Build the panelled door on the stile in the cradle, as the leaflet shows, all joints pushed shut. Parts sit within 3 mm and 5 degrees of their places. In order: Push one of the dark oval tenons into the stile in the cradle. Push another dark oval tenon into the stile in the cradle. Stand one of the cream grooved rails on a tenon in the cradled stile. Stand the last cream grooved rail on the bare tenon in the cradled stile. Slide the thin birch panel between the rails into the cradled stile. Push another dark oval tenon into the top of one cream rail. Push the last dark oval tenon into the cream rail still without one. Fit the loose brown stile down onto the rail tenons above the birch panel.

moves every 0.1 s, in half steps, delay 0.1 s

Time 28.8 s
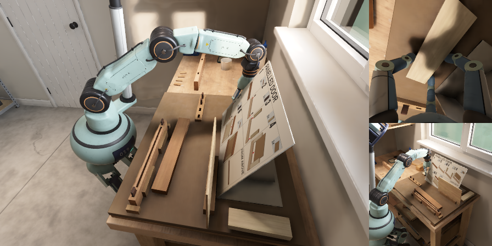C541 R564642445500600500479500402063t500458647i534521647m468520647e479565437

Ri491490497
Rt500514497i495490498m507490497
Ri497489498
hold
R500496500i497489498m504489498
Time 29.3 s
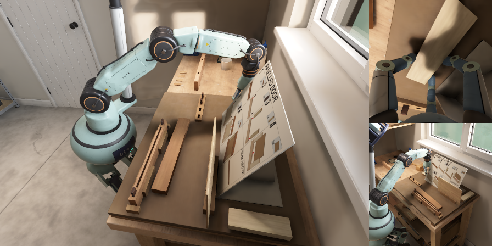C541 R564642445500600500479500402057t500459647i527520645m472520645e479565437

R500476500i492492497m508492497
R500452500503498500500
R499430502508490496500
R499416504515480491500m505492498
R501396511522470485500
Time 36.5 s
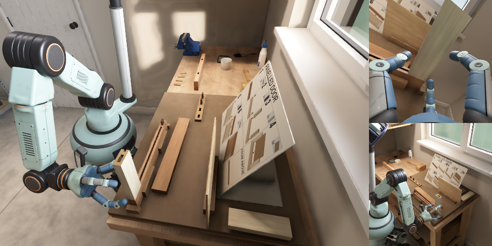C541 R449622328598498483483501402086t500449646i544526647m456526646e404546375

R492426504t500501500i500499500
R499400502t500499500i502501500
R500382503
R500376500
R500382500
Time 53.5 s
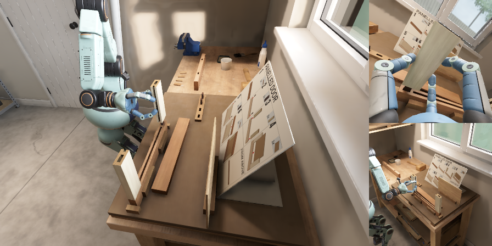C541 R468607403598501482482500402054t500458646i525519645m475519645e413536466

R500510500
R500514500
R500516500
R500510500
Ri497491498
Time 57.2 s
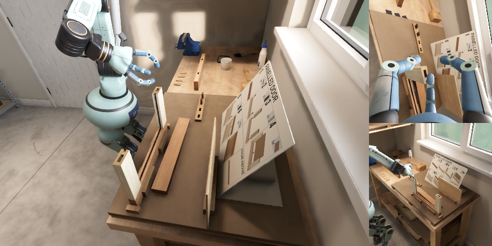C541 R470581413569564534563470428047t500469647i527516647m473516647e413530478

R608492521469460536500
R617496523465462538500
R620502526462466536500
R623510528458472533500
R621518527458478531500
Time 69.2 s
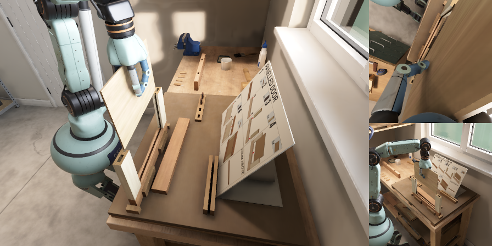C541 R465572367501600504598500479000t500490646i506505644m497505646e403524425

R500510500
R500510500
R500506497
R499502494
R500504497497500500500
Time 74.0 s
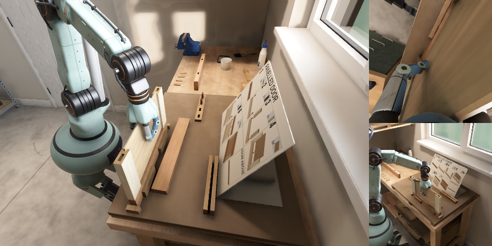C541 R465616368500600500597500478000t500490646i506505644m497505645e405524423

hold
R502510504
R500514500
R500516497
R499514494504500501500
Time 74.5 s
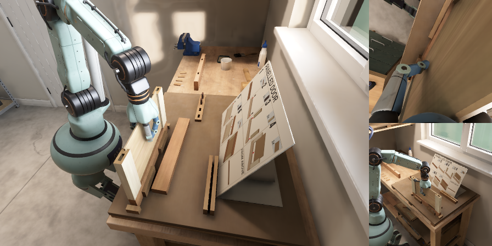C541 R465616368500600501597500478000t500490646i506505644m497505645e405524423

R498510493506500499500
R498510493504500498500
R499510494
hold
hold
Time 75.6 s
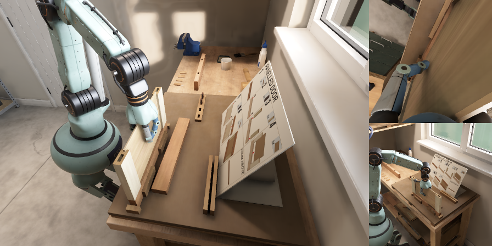C541 R465617368500600502597500478000t500490646i506505644m497505645e406524423

R500514497
R500504497t500526483i473483476m527481473
R501502498t500509496i490493494m511493493
Rt500499500i501500500m499500500
R498502499t500497500i502501500m498501500
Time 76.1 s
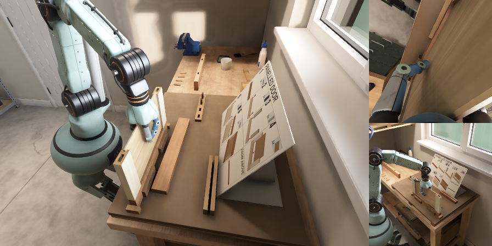C541 R465616368500600503597501478002t500489647i507506645m496506646e405524423

Rt500496499i504502499m496502499
Rt500483499i514507501m483508500
Rt500479500i519509502m475511500
Rt500486501i516508502m479509501
Rt500495500m490504500
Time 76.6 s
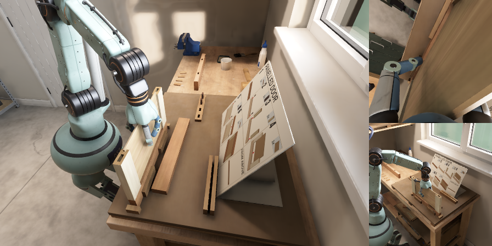C541 R465616368500600504597501478039t500470646i522513646m478514646e405524423

Rm498500500
Ri501500500
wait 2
R501478498
R500454497
R498440499
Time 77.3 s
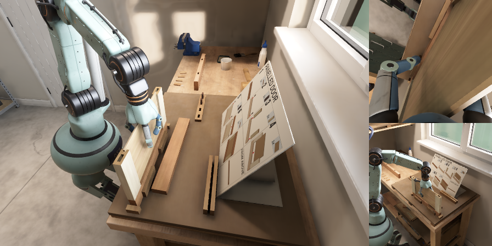C541 R465615368500600504597501478048t500468646i528516647m472516646e405524423

R499432502
R499432502
R500432500
R503432502
R508438506t500504500i496498500m504498500
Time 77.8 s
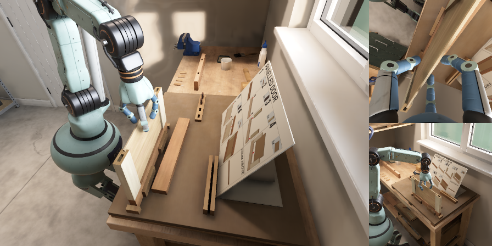C541 R465597368500600504597501478048t500468646i528516647m472516646e402524426

R522454517
R543472529t500504500i496498500m504498500
R568496546t500504500i496497500m504498500
R587514561498500499500t500504500i496497500m504498500
R598526570498498499500t500504500m504498500
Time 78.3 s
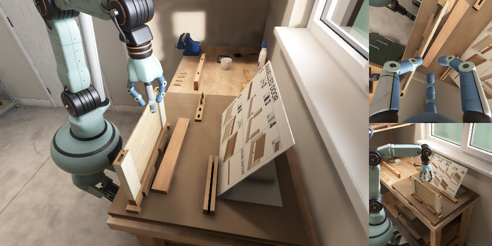C541 R474586374500600504597501478038t500473646i523513647m477514646e404524424

R599532571t500508498i489494496m510494496
R598538572t500501500i499500500m501499500
R596542578t500509496i487493494m512493494
R587546587498498499500t500497501i504502502m496502502
R577548594m496502502
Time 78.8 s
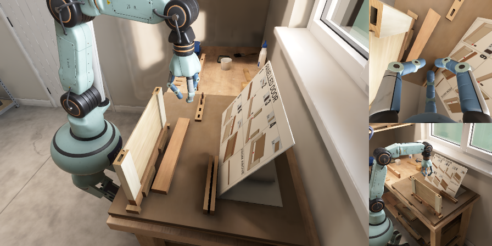C541 R500595394500600503598501479021t500480645i515509645m484509644e418528420

R563548601
R550550608t500498501
R532552614501498498500
R517552618
R504554615
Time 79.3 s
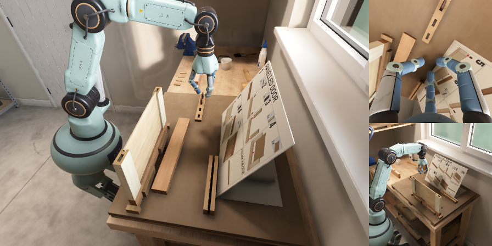C541 R516608422499600501598501480029t500477646i519511647m481511646e430533425

R499558611500500497500
R497564594
R497566574500498500500
R498560544
R499548517
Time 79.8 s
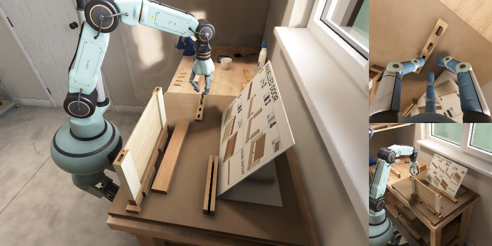C541 R516625450500600499598500481029t500477646i520511647m481511646e434536433

R500526503
R500508500
hold
hold
R498514499
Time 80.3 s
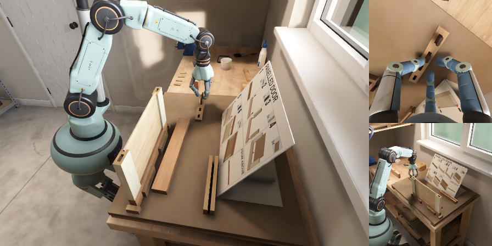C541 R516631452500600500598500481029t500477646i520511647m481511646e436537434

R497528500502500501500
R497534500
R500528500
R500516500
R500506500
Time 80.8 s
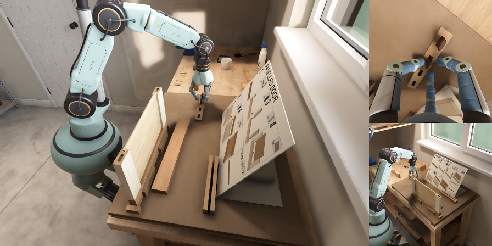C541 R515637452499600501598501481029t500477646i520511647m481511646e438538434

hold
Rt500504500i495498500m504498500
hold
Rt500504500i495497500m504498500
Rt500504500i495497500m504498500
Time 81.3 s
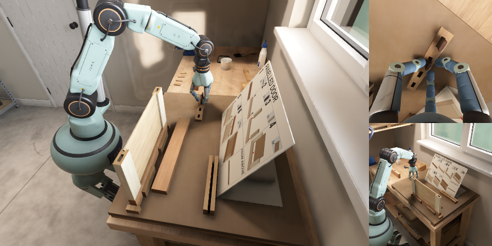C541 R515638452499600501598501481022t500480646i516509647m483510646e438538434

Rt500504500i495497500m504498500
Rt500504500i495497500m504497500
Rt500504500i495497499m504497500
Rt500504500i495497499m504497500
Rt500499500i499499500m505497500
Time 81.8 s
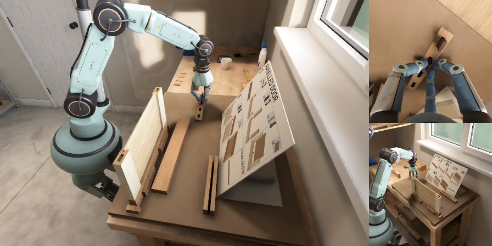C541 R515638452499600501598501481010t500485647i510506647m488507647e438538434

Rt500504498i495497497m505497497
Rt500508496i490494494m509495494
Rt500513494i486491491m511493492
Ri489491492m507494494
Rt500512494m507493495
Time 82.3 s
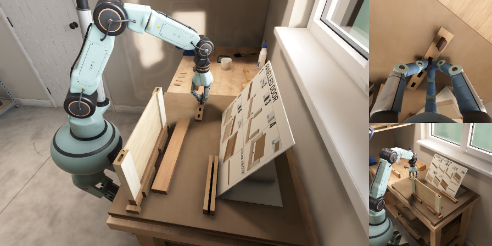C541 R515638452499600501598501481004t500486646i507505646m494505645e438538434

Ri490491493m506493496
Ri490490493
hold
R500496500
R498478499
R495456493i491489493m505493496
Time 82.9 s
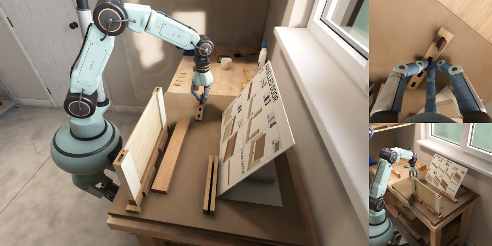C541 R515637452499600501598501481004t500486646i507505646m494505645e438538434

R484434482
R470420466500498500500
R457414451
R449416442500498503500
R446420439499498504500
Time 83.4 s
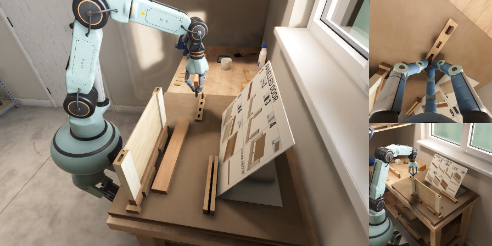C541 R508618443500600501598500482004t500486646i507505646m493505645e427532430

R444420435499498502500
R442420434499496502500i492488493m504493497
R441422433
R441424433498498503500
R439426432498498503500
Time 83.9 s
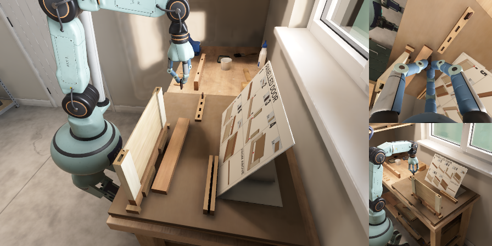C541 R492596426499600501599501485004t500486647i507504646m493504645e408525426

R438430433t500513493i492488493m503493497
R440438434499498502500
R448458446
R458478459499498504500
R470502474i493488493m502493497
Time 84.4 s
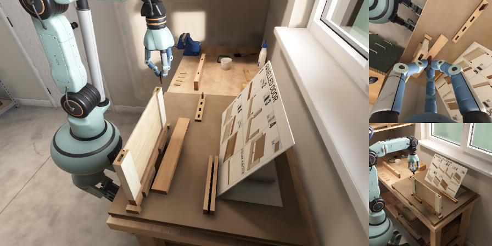C541 R477580409498600501599502487004t500486646i507504646m493504645e394522427

R481520485
R491518493
hold
Ri493489494m501493498
hold
R500500500498500499500
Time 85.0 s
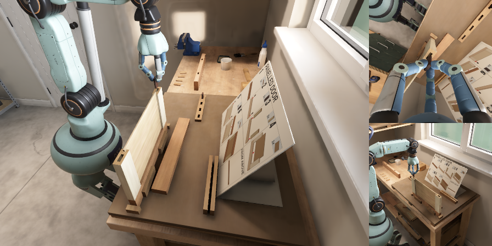C541 R473583406497600500599503487004t500485647i507504646m493504645e391522429

R500506503497500498500
R499510504495502496500
R498512503
R499512502
R500514500
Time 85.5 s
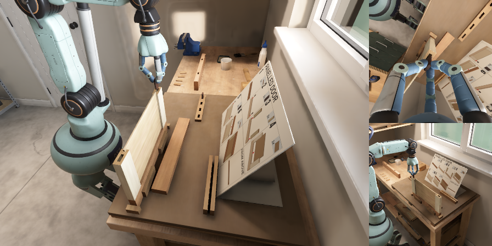C541 R473585407499600498599501486004t500485647i507504646m493504645e389522429

R500514500
R500510500
hold
hold
hold
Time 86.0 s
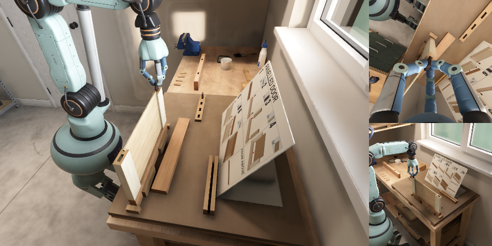C541 R473588407499600498599501486004t500485647i507504646m493504645e389522429

R500508500
R500516500
R500518500
R500516500t500511495i494493496m501496499
Rt500504499i498497499m500498500
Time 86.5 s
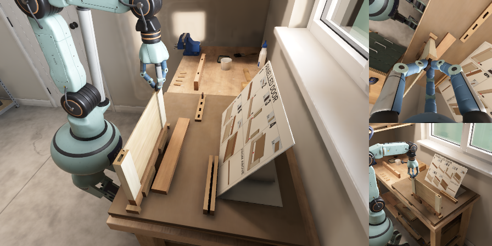C541 R473591407499600498599501486004t500485647i507504646m493504645e389522429

Rt500499500i501500500m499500500
Rt500497500i503501500m497501500
Rt500495500i505502500m495502500
Rt500492499i512506500m489506500
Rt500495499i510505500m491505501
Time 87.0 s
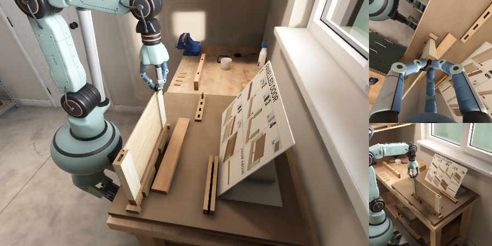C541 R473591407499600498599501486013t500481647i510506646m490506645e389522429

Rt500499499i507504500
Rt500502500
hold
hold
hold
R503480502
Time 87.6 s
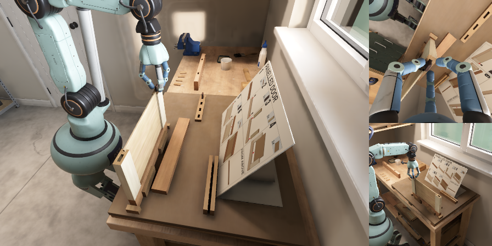C541 R473591407499600498599501486026t500479646i519511646m482510646e389522429

R508464509t500498500i501501500m498501500
R517472524
R530492539
R548516558500502500500
R560534576501502498500
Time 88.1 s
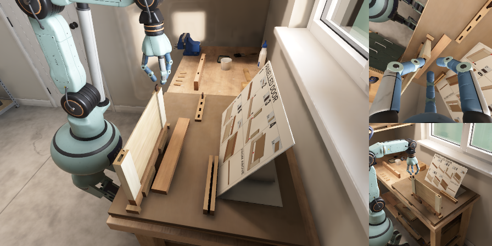C541 R477586412499600498599501486029t500477646i520511646m480511646e392522427

R567548583
R567554583503502500500
R570558586504502498500
R568560585502502497500
R567564586502502497500
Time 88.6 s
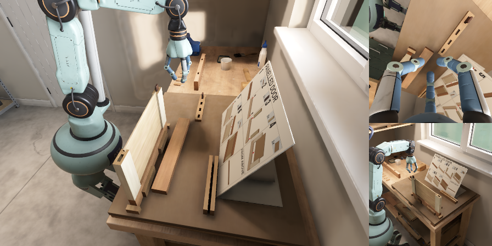C541 R494599434499600498599501484030t500477646i520511646m480511646e409525426

R565564582
R565568579
R562572577504502498500
R554572568
R543570552502502497500
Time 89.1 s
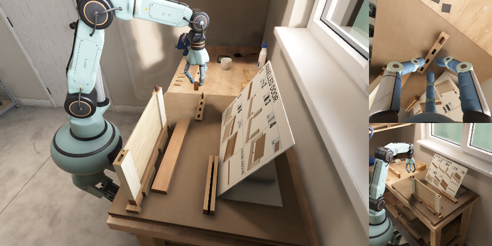C541 R512617457499600499599501483030t500477646i520511646m480511646e431534434

R526560531
R511546511
R503526502
hold
hold
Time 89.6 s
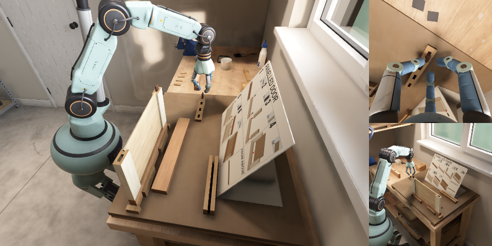C541 R518631464500600500598500482030t500477646i520511646m480511646e440540438

hold
R498514499
R496530499500502503500
R497536500
R500530500
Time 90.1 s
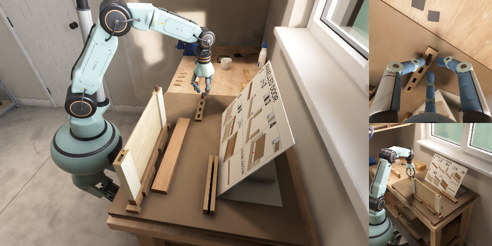C541 R517635464499600500598501481030t500477646i520511646m480511646e440540439

R498518499
hold
hold
Rt500504500i497498500m504498500
hold
Rt500504500i497498500
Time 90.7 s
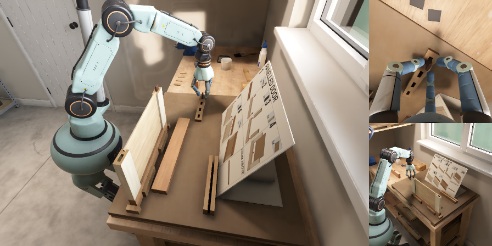C541 R517638464499600500598501481029t500478646i519511646m481511646e442541439

Rt500504500i496498500m504498500
Rt500504500m504498500
Rt500504500i496498500
Rt500504500i496498500m504498500
Rt500504500i496498500m504498500
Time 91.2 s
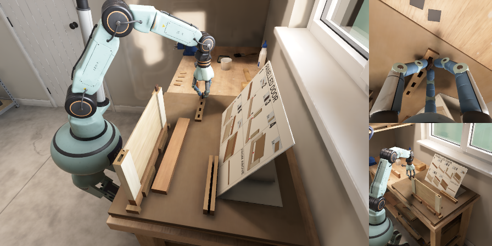C541 R517638464499600500598501481016t500485646i514508646m486508646e442541439

Rt500504500i496498500m504498500
Rt500501500i500499500m501499500
Rt500504498i495496497m505496497
Rt500508495i490493493m510493493
Rt500511494i487492492m513492492
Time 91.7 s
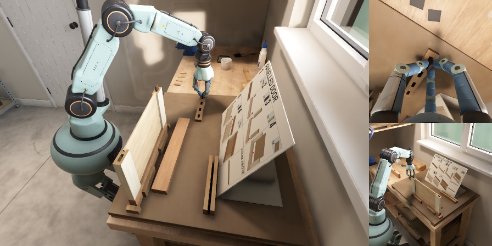C541 R517638464499600500598501481010t500487647i512507647m489507647e442541439

Ri489493493m511493493
Ri494493496m508492494
Ri496493497
Rm506491495
R501496498
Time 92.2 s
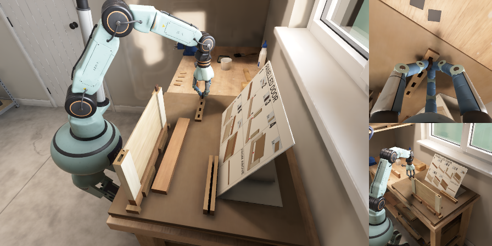C541 R517638464499600500598501481005t500487646i506506644m493506645e442541439

R500476497
R496456489i497492496
R486446466
R474444439i497492497m505490495
R463444417499498502500
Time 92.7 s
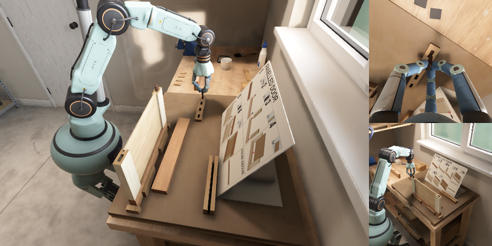C541 R516630461500600500598500481005t500487646i507505644m493506645e438538437

R459446404
R458450398t500512494i498493498m504491496
R457452397
R455452393
R453454392499498502500
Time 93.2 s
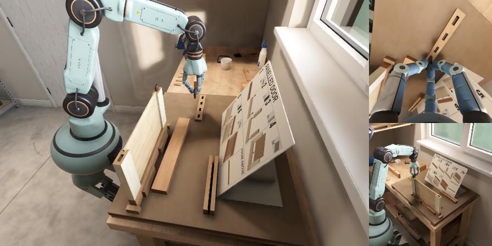C541 R505616435500600501598501482005t500486647i507505644m493505645e422529428

R453454392t500513493i499493498m503490496
R455456393496498502500
R456458394
R457458393i500492498
R454458390
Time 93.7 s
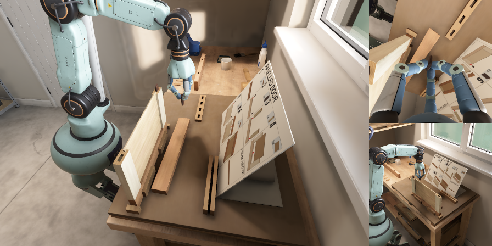C541 R493604406499600500599501483005t500486647i507505644m492505645e409525424

R454458390
R455460393498498503500
R456460391
R456462391
R454462390
